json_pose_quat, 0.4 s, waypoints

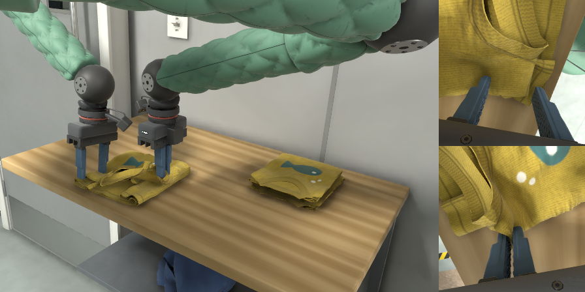R 622 -93 880, 0 0 -100, 100 1 0, 5. L 564 81 847, -12 0 -99, -99 0 12, 52. Base. Camera -13 -658 1283, 78 51 -37, 56 -82 5
{"right": {"position": [0.622, -0.093, 0.880], "rotation": [0.001, -0.705, -0.709, 0.002], "gripper": 0.005}, "left": {"position": [0.564, 0.081, 0.847], "rotation": [0.042, 0.707, -0.704, -0.042], "gripper": 0.052}, "base": [0.000, 0.000, 0.000]}

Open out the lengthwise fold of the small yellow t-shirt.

{"right": {"position": [0.623, -0.093, 0.880], "rotation": [0.002, -0.705, -0.709, 0.004], "gripper": 0.006}, "left": {"position": [0.566, 0.082, 0.847], "rotation": [0.039, 0.707, -0.705, -0.042], "gripper": 0.049}}
